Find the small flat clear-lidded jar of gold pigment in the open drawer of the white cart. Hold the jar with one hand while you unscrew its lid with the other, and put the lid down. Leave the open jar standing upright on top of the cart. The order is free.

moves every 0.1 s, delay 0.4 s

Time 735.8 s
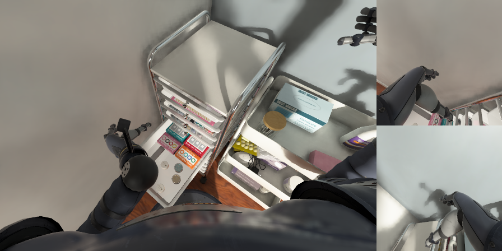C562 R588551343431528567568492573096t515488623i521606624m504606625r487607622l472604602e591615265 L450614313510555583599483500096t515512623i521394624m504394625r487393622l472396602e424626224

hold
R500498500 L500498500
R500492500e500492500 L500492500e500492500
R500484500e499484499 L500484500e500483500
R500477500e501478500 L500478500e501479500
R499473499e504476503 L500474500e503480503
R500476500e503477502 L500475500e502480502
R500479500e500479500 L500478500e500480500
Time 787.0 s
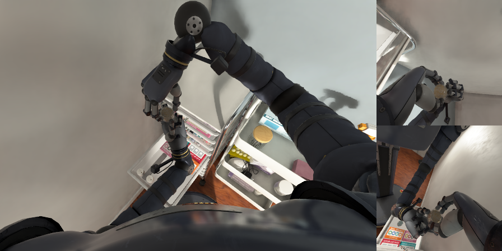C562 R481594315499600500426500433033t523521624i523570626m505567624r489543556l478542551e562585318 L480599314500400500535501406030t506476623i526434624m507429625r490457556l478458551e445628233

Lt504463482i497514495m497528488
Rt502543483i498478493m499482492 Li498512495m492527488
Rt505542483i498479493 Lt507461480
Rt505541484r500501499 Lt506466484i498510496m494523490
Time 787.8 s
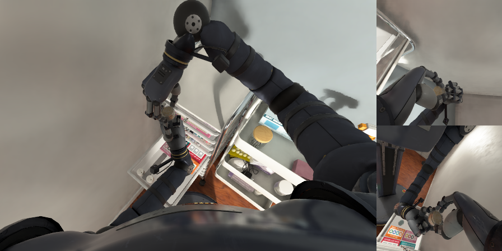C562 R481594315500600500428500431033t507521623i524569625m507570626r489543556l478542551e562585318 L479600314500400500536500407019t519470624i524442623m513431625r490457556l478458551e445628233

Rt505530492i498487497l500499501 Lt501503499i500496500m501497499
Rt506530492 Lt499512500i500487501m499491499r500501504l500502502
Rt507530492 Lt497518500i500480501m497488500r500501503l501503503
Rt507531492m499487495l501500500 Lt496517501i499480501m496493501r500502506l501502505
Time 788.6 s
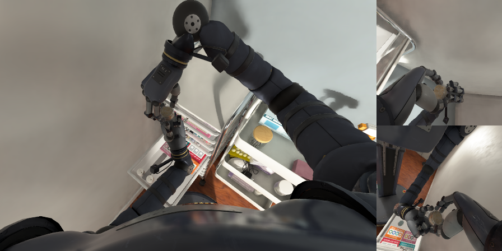C562 R481593315499600500429500430034t509521624i525569626m507571626r490543555l477542551e561585318 L480600314500400500535500406046t517483624i524426625m511419625r490458559l478460553e445628233

Lr500500502
Lr500501501l501500502
Lr500501501
hold
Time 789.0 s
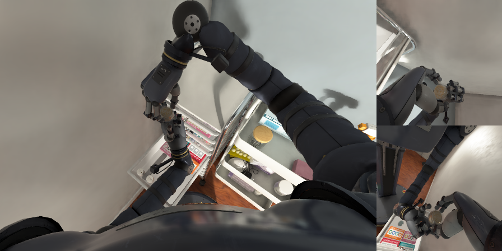C562 R481594315499600500428500430034t512521624i525570626m507571625r490543555l478542551e561585318 L480600314500400500535500406054t515488624i523419625m507419626r490459564l478461557e445628233

hold
L500500500500502500500e491500506
Le482500514
Rt504522495 Le480499519
Le481498520
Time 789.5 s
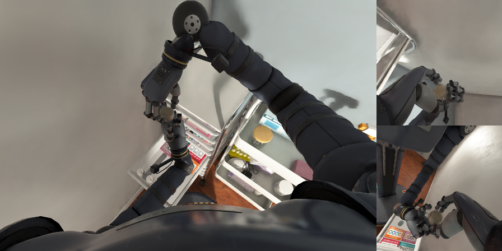C562 R481594315499600500428500430035t514520624i524570626m507570625r490543555l478542551e561585318 L480600314500400500535500406053t515487624i523420625m507419626r490459566l479461560e445628233

Le482497521
L501501499e486496520
L501510500e496497514
L501519501499500501500
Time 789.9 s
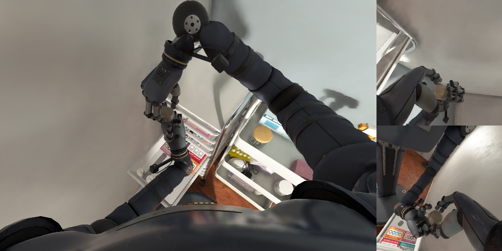C562 R481594315499600500428500430035t514520624i524570626m507570625r490543555l478542551e561585318 L480600314500400500533500406053t515487624i523420625m507419626r490460566l479461560e439627238

L500523500497499504500
R501500501 L499522500494498508500
R504502508500498499500 L497514500492497511500
R508504516500497499500 L496506499491496513500
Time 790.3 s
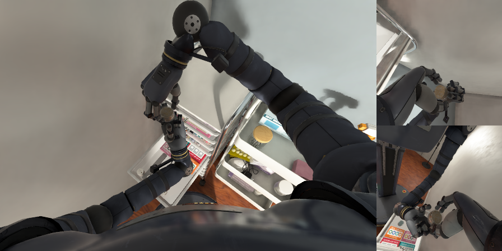C562 R481594315499600500428500430035t515520624i524570626m507570625r490543555l478542551e561585318 L480602314500400500533500406053t515487624i523420625m507419626r490460566l479461560e433626246

R511506523500496500500e508493503 L497503499490496515500
R514507527500495500500e513486505 L497502500489496515500
R516508529500495500500e511486505 L497501500489496515500
R515509529500495500500 L498501500489497514500
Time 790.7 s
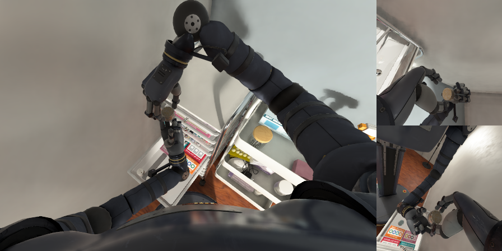C562 R482594316500600500429500429035t515520624i524570626m507570625r490543555l478542551e561585318 L480610315511401508536496407053t515487624i523420625m507419626r490460566l479461560e432626244

R514512527500495500500 L498502500489497514500
R513514523501496500500e506493502 L497501500490496515500
R511515519501497500500e508491502 L498500500490496515500
R509514515e505495501 L499500501490496514500
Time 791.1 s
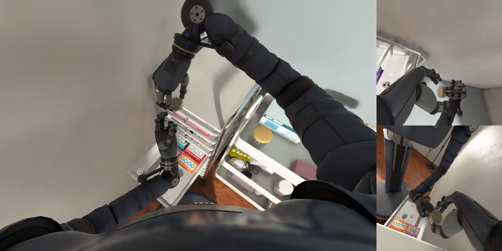C562 R487597327500600500434500425035t515520624i524570626m507570625r490543555l478542551e566580320 L479612315532409525543490410053t515487624i523420625m507419626r490460566l479461560e422625236

R508516512 L499501502490496514500
R507517510 L499500503489496515500
R506515508500499500500 L500500503489496515500
R504512505 L501500503490497514500e497497484
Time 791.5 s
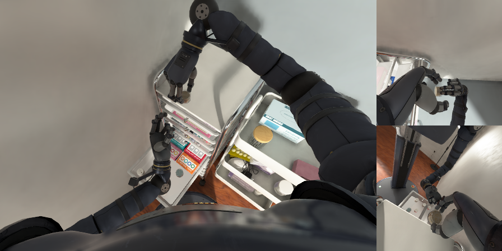C562 R493603338500600500439500421035t515520624i524570626m507570625r490543555l478542551e568577320 L479613316548423541551486415053t515487624i523420625m507419626r490460566l479461560e414623229

R502506502m499491498 L501500503490497514500
R501502501 L501499504489496515500
L502499505489496515500
L503499506490496515500e521501480
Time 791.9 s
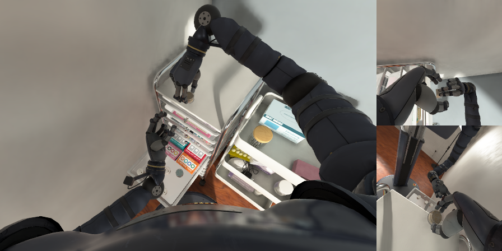C562 R496610343500600500440500420035t515520624i524570626m507570625r490543555l478542551e569579320 L479614318561443556559485421053t515487624i523420625m507419626r490460566l479461560e411622221

L504500507490495515500e528502481
Rt503524494i498487497m500491497 L505500507490495515500e532503482
L506499507490496515500e524504493
Rt503525494m500490497 L506499508489496515500e511504507
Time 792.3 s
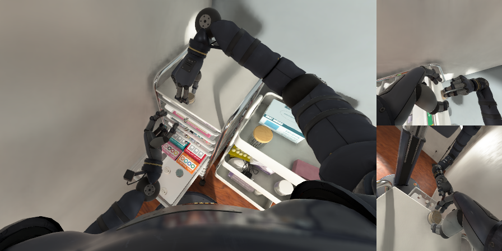C562 R497612343500600500440500420035t515520624i524570626m506570625r490543555l478542551e569579319 L480614320567467566566486426052t515487624i523420625m507419626r490460566l479461560e414621212

L506499510489496515500
Rt502526493i498486496m500490496 L507500510489496515500
Ri498485496m500489496 L508501509490497514500
L508500508491497512500e505506525
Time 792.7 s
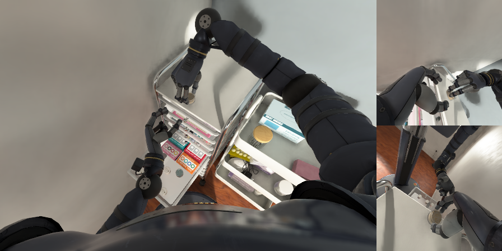C562 R497612343500600500440500420035t515520624i524570626m505570625r490543555l478542551e569579319 L482615323567490573573490432052t515487624i523420625m507419626r490460566l479461560e426622206

L506500506493498509500e501505524
L504500504496499506500e499503517
L502500502498500503500
hold
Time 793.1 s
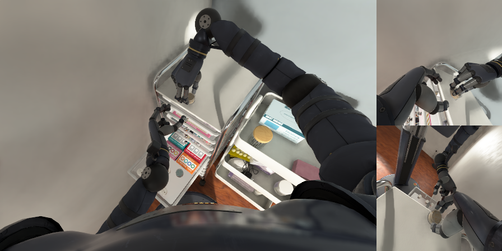C562 R497612343500600500440500420034t516521624i524570626m505570625r490543555l478542551e569579319 L485616328562519576578497438052t515487624i523420625m507419626r490460566l479461560e429625214

hold
hold
Rt501527492 Lt499503501i499495501m499506498
Lt500511501i497487501m498522487
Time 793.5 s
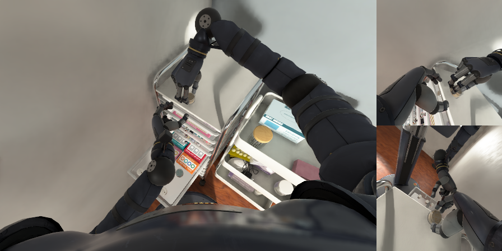C562 R497612343500600500440500420034t516521624i525570626m505570625r490543555l478542551e569579319 L487616330557531576580500440052t515487624i523420625m507419626r490460566l479461560e429626221

Lt500519500i495480500m499533468
Lt500520498i494481498m500526460
Lt500514497i495489497m501513470
Lm501504485
Lm501502493
